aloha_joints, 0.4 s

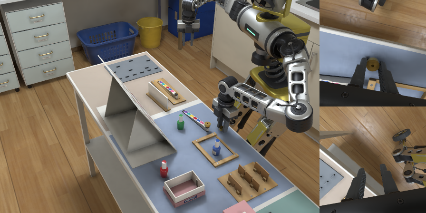R joints 109 94 -104 138 -87 94 -29, 270 -337 127, 0 0 -100, -95 31 0, 30. L joints 58 62 -76 131 -111 88 80, 313 219 15, 0 0 -100, -21 98 0, 25. Torso joints 371. Base. Camera 864 1187 950, -22 -76 -61, -96 28 -1
[1.006, 1.088, -1.331, 2.287, -1.940, 1.537, 1.388, 0.23, 1.896, 1.646, -1.813, 2.402, -1.524, 1.648, -0.498, 0.27, 0.371, 0.000, 0.000, 0.000]

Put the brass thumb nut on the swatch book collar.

[1.159, 1.086, -1.281, 2.331, -1.762, 1.644, 1.442, 0.00, 1.898, 1.646, -1.812, 2.401, -1.522, 1.650, -0.499, 0.27, 0.370, 0.000, 0.000, 0.000]
